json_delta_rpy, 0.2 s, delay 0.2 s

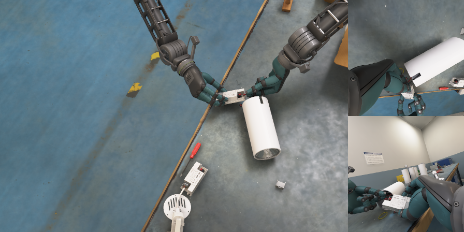R 488 208 37, -5 89 -46, 87 26 41, 34, tips 16 21 124, 24 70 125, 7 70 125, -10 44 56. L 461 288 66, 66 -72 -22, 9 -22 97, 0, tips 15 -42 125, 17 -52 126, 7 -44 68, -10 -41 61. Base. Camera 1242 498 1352, -42 -27 -87, -42 90 -8

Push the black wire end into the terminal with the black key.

{"right": {"grip": 0.19}, "left": {"position": {"x": -1.1, "y": 1.6, "z": -0.4}}}
